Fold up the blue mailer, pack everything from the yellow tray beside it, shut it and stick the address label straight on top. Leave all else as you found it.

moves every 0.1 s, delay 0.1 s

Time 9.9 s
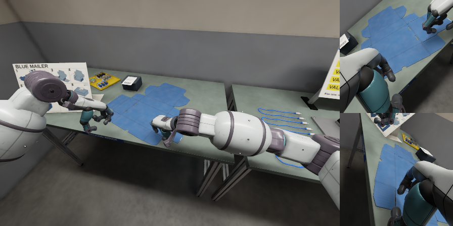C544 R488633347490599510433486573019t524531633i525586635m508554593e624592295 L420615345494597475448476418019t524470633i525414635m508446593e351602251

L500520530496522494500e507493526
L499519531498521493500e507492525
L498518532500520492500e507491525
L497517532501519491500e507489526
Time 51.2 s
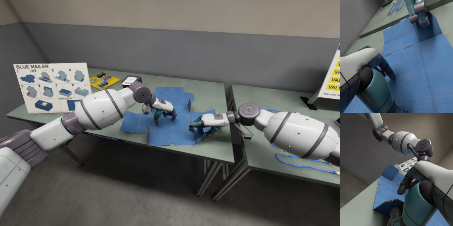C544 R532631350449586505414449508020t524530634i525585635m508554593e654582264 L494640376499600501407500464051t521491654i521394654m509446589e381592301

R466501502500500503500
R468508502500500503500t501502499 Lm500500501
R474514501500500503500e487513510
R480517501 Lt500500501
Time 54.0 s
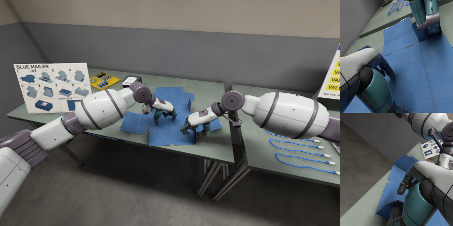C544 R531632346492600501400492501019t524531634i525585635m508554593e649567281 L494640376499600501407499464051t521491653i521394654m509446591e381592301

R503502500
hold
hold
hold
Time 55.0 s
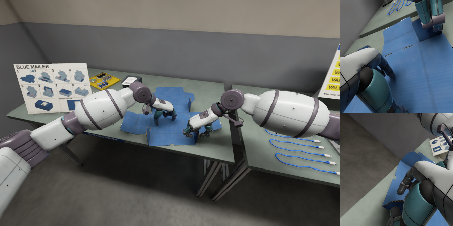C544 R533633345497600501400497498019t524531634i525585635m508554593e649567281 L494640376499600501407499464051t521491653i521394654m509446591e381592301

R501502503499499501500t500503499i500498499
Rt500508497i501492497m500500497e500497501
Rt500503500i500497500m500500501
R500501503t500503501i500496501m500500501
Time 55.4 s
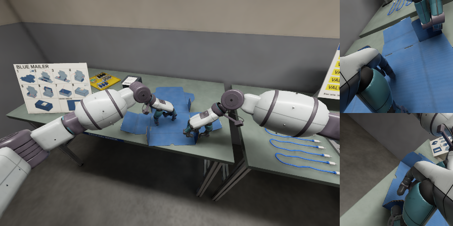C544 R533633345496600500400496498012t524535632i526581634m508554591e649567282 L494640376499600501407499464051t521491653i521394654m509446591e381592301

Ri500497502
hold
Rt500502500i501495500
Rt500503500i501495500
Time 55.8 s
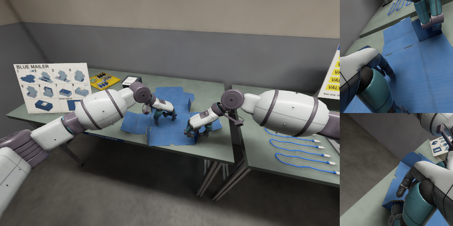C544 R533633345496600500400496498008t524537634i526577636m508554593e649566282 L494640376499600501407499464051t521491653i521394654m509446591e381592301

Rt500504500i501495500
Rt500504500i501495500
Rt500504500i500495500
Rt500499499i500495500
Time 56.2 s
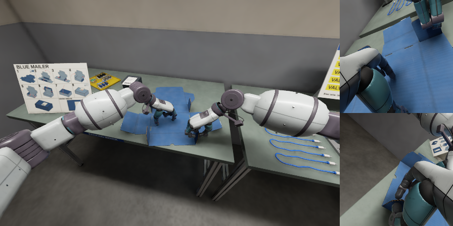C544 R533633345496600500400496498002t524540634i528571636m508554593e649566282 L494640376499600501407499464051t521491653i521394654m509446591e381592301

Ri500495500
Rt500505498i501496498m500500499
Rt501514495i502490494m500500496
Rt502520491i503485490m500499496
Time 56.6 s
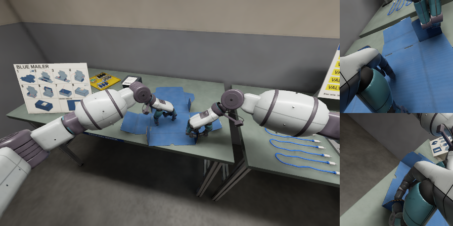C544 R533633345496600500400496498000t524541633i528566635m508554593e649566282 L494640376499600501407499464051t521491653i521394654m509446591e381592301

Rt503519491m500499496
Rt503519491i503488493m500500496
Ri502488493
Rm500500496
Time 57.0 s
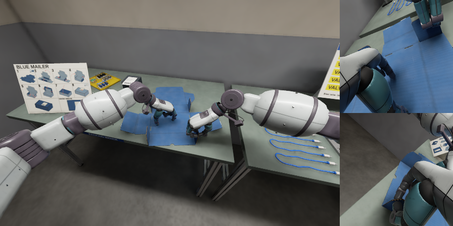C544 R533633345496600500400496497000t524544633i528562633m508556590e649566282 L494640376499600501407499464051t521491653i521394654m509446591e381592301

Rm500500496
hold
hold
Rm500500496
hold
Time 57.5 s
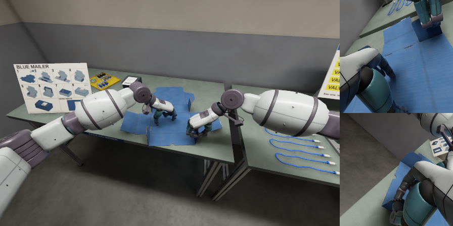C544 R533632345496600500400496497000t524544633i529562633m508558587e649566282 L494640377499600501407499464051t521491653i521394654m509446591e381592301

hold
Ri503487491m500500497
hold
hold
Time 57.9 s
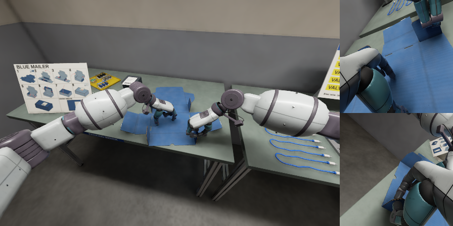C544 R533632345496600500400496497000t524545633i528563634m508558583e649566282 L494640377499600501407499464051t521491653i521393654m509446591e381592301

R501498507t502515492i502489493m500499498
R501494512500501499500t502514493i502490494
R500492517500502500500t502512494i502491495m500499498
R500492520t502511494i501492495m500499498
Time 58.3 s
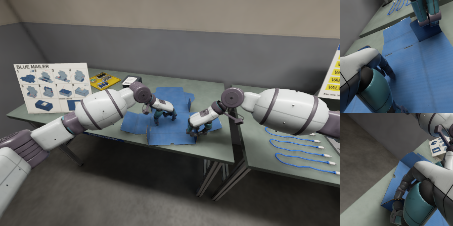C544 R533631347496600500400496498000t524545633i529563634m508557580e649566283 L494640377499600501407499464051t521491653i521393654m509446591e381592301

R501493523500502501500t501510494i500493495
R502494526500503501500t501510495
R502498528500503500500t501509495
R501501528500504500500t500508496
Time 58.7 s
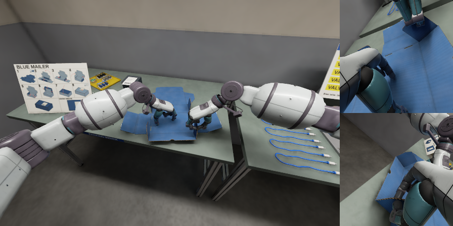C544 R533627355495600500400495501000t525546633i528564634m508556578e647566286 L494640377499600501407499464051t521491653i521393654m509446591e381592301

R502506528500506499500i501493496e493498510
R503510527500508499500
R505512525500511498500
R506514521500513497500
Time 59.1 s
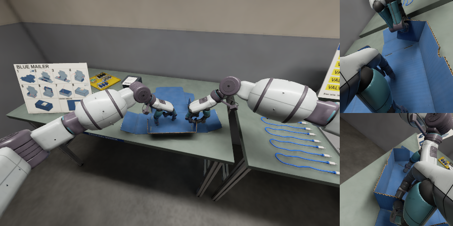C544 R534628365495600500401495510000t524545632i528565634m508556578e644566290 L494640377499600501407499464051t521491653i521393654m509446591e381592301

R508514516500515497500
R508513512500517496500
R509510507500519496500
R509508502499519497500e508492492
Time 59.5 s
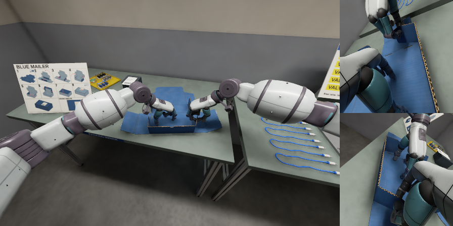C544 R537632372500600499406500535000t523545632i528565634m508556578e644565289 L494640376499600501407499464051t521491653i521393654m509446591e381592301

R508506500499518498500
R508505499500518498500
R508505497500519498500
R507504496499519498500
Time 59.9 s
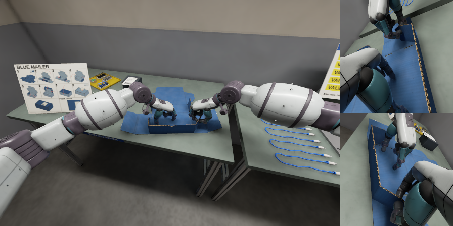C544 R541633371502600498419503559000t523545632i528565634m508556578e648563285 L494640377499600501407499464051t521491653i521393654m509446591e381592301

R507504495499518499500
R506504495500518499500
R506504495500519499500t503508497
R505504494499519499500e503501495
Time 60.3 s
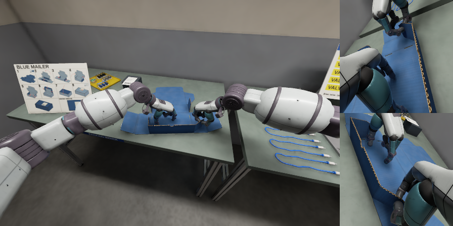C544 R544633368502600497436503577000t523545632i528565634m508556578e650563282 L494640377499600501407499464051t521491653i521393654m509446591e381592301

R505503494499518499500e502500497
R504503494500518499500
R503503493500519499500
R503503493500519499500t502508497i502492495
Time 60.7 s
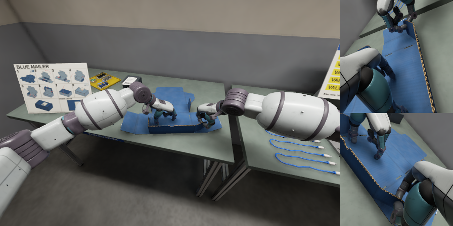C544 R546633365501600496459504591000t523544633i528565634m508556578e652564279 L494640377499600501407499464051t521491653i521393654m509446591e381592301

R502503493500518499500
R501502493501518499500
R500502492501518499500
R499502492501518499500e494506506
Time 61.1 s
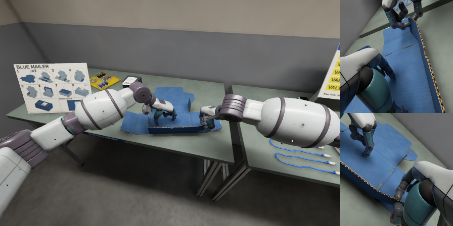C544 R547633360500600498489502599000t523543634i529565634m508556578e651568278 L494640376499600501407499464051t521491653i521394654m509446591e381592301

R498501492500519499500e492505510
R497501492499519500500
R496500492498518500500t504511495
R495499491497518499500
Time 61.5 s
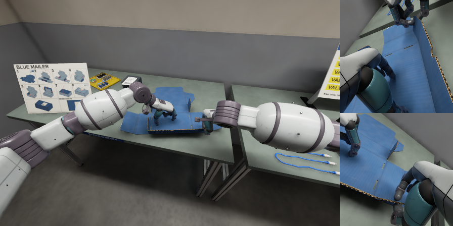C544 R547633356498600499517502599000t522543635i529566635m508556578e648571281 L494640376499600501407500464052t521492653i521394654m509446591e381592300

R494498491497518499500
R493498491497518500500
R491498490496519500500e483508518
R489498489496519500500t505511494i501489494e481508519
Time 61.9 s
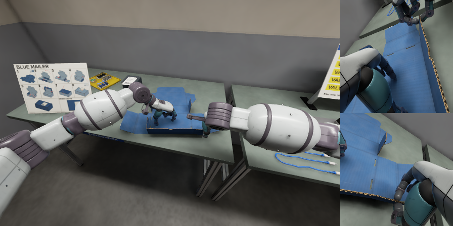C544 R545633351497600496543505590000t523545635i529565634m508556578e642575287 L494640376500600501406500465053t521494653i523396654m509446591e381592300

R487499490497518500500e480511518
R484500490497517501500e479512518
R479501491497517501500e475508523
R477501493498515500500t500509496i498489494e474501526
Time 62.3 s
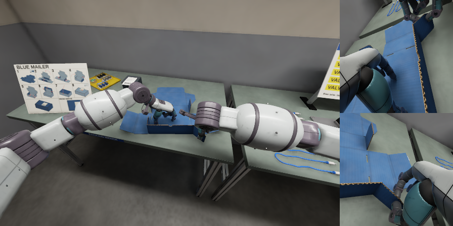C544 R541633346494600494563509577000t527544635i532566635m508556578e637579292 L494640376500600501406500465053t520494653i522396654m509446591e381592300

R482502496498509500500t499504498i499496498e483495519
R489502497t497502499i499499499e492493511
R493501498i498500499e497492507
R495501496t496503498i499500499e499491505
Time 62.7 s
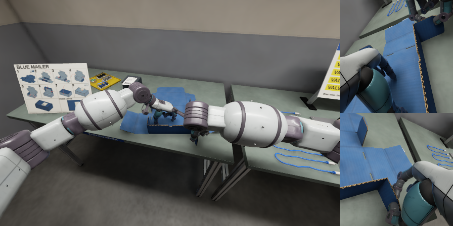C544 R536633343493599493575510566001t531540636i533567636m508556578e630578299 L494640376500600501406500465053t520494653i522396654m509446591e381592300

R496500496t497502498i500500499e500490504
R495501495t497500498i499502498m500499504e500491504
R493502495t496496498i496505497m500499507e497492506
R491503497t496491499i494508497m500498509e495493508
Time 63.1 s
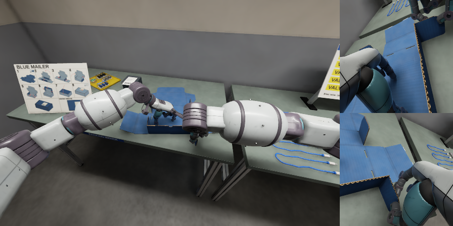C544 R534633340492599493574510566004t527541634i533574637m508555580e629573302 L494640376500600501406500465053t520494653i523396654m509446591e381592300

R490503498t498493499i493508496m500499509e493493509
R490502499t499497500i494506498m500500507e493493508
Rt500501500i495502498e496495505
R498502502t500502500i497498499m500500503
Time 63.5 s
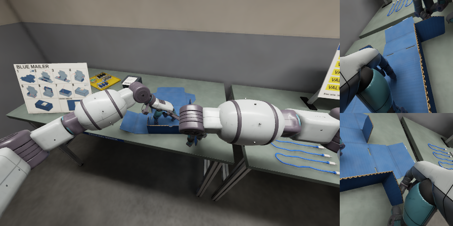C544 R531633338492599493574510567015t524534633i525585634m508554590e627571304 L494640376500600501406500465053t520494653i523396654m509446591e381592300

Ri497496499
Ri497495500m500500501
Ri498494500
hold
Ri498494499
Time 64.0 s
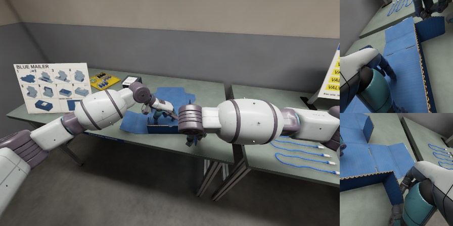C544 R530633338492599493574510567013t524536633i525584635m508554593e627570305 L494640376500600501406500465053t520494653i522396654m509446591e381592300

Ri498493499
hold
R499502501i499492498
R503495502e503487501
R508486503e508472501
R507475503500499500500i498494498e508460504
R505471504500497500500t500498500i498501500e505455505
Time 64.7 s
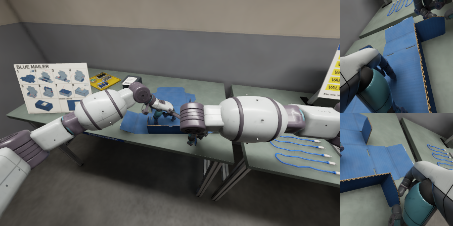C544 R532630339492599493574511567010t524536633i526578635m508554593e629564305 L494640376500600501406500465053t520494653i523396654m509446591e381592300

R503475512500489500500t500497500i499506501e509464499
R503483522500481500500i499507501e514476491
R504492530501474500500e519485485
R505496536502469501500e523488480
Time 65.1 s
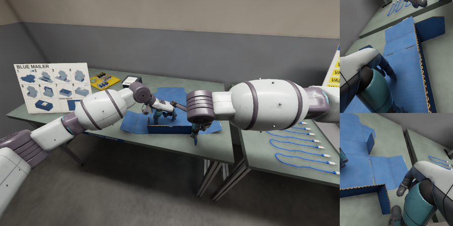C544 R534619343494600493562510578014t524534633i526582635m508554593e633549305 L494640376500600501406500465052t520494653i522396654m509446591e381592301

R505498537502467501500e523491479
R505497537503467501500e521492479
R505497537503468502500e520494479
R505498537503468502500e518495481
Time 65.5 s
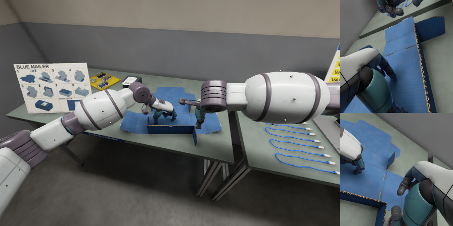C544 R536616357498600493519507598015t524533633i526583635m508554593e641544297 L494640376500600501406500465052t520494653i522396654m509446591e381592300

R506499537503467502500e513496485
R506499537502467502500e509495490
R505499537502467502500e505495495
R504500536502468502500e497491503
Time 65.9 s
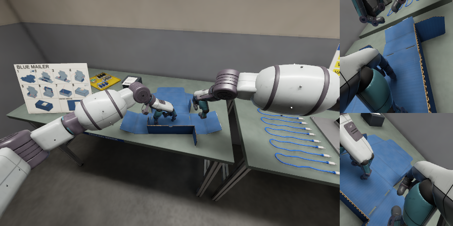C544 R538614373501600496464504593015t524533633i525583635m508554593e645541292 L494640376500600501406500465052t520494653i522396654m509446591e381592301

R502500535502470502500e493492508
R499502534502472502500e489499512
R497506533501474503500e485509516
R495507534501474503500e481518520
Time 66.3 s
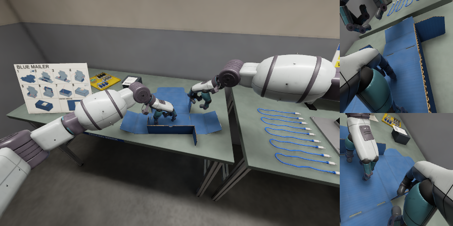C544 R538614387501600499427501569015t524533633i525583635m508554593e640540298 L494641376500600501406500465052t520494653i522396654m509446591e381592301

R493511534500474502500e476534522
R491511537500471501500e466540527
R491511540501469502500
R490513540501468502500
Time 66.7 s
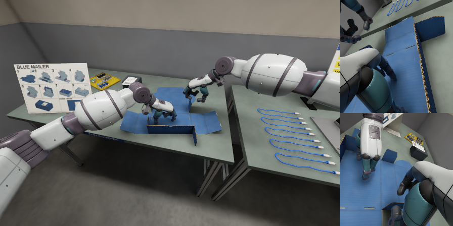C544 R535617402498600500406498533015t524533633i525583635m508554593e626554310 L494640376500600501406500465052t520494653i522396654m509446591e381592300

R490511538501470501500
R492508525500481500500
R497505510500493499500
hold
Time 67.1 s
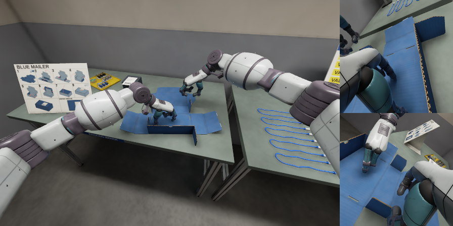C544 R531620413495600499400495498015t524533633i525583635m508554593e609559319 L495640376500600500406500465052t521494653i523396654m509446591e382592300

hold
R501502503
hold
hold
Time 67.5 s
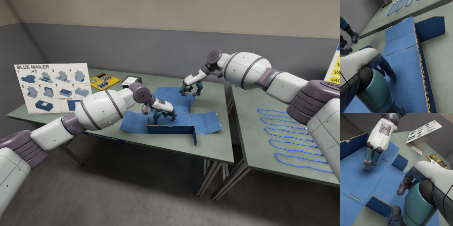C544 R532620414496600500400496498015t524533633i525583635m508554593e609559320 L494641376500600501406500465052t520494653i522396654m509446591e381592301

hold
R501503503
hold
R500504503
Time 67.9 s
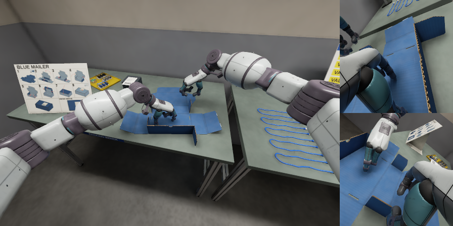C544 R532620414497600500400497498015t524533633i525583635m508554593e609559320 L494640376500600501406500465052t520494653i523396654m509446591e381592301

hold
hold
hold
R501510502
R501518501e501505499
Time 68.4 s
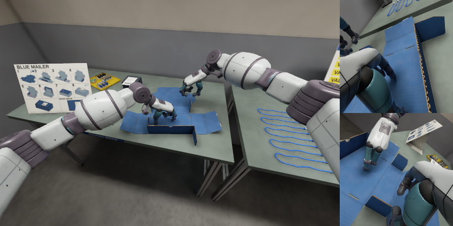C544 R532620414497600500400497498015t524533633i525583635m508554593e608559320 L494640376500600501406500465052t520494653i522396654m509446591e381592300

R501523501e500507499
R502521501500501500500e501509498
R501521501e500508498
R501520501
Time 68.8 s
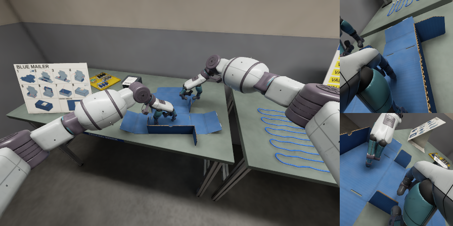C544 R532628413497600500400497499015t524533633i525583635m508554593e609562319 L494640376500600501406500465052t520494653i523396654m509446591e381592300

R500514501
hold
hold
R501502503t500502500i500498500
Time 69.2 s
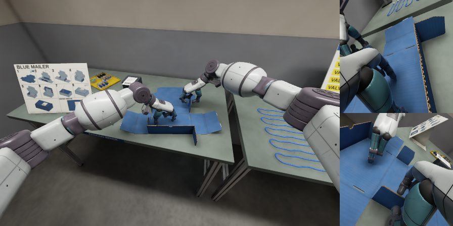C544 R532633413496600500400496499015t524533633i525583635m508554593e608564319 L494640376500600501406500465052t520494653i523396654m509446591e381592300

Rt500505500i501495500
hold
Ri501495500
Ri500495500
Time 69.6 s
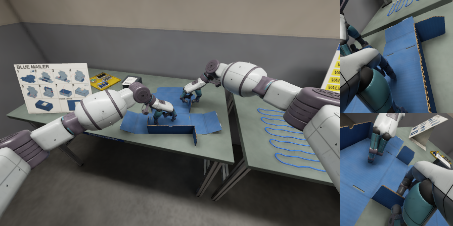C544 R532633413496600500400496499009t524537633i526579635m508554593e608564319 L494640376500600501406500465052t520494653i523396654m509446591e381592300

Rt500501500i500495500
Rt500502500i500495500
Rt500503500i501495500
Rt500504500i501495500
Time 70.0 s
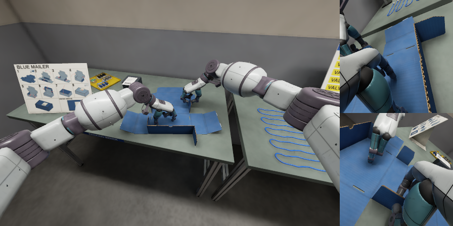C544 R532633413496600500400497499005t524539633i527574635m508554593e608564319 L494640376500600501406500465052t520494653i523396654m509446591e381592300

Rt500504500i501495500
Rt500504500i500495500
Rt500504500i500496500
Rt500504500i500497500
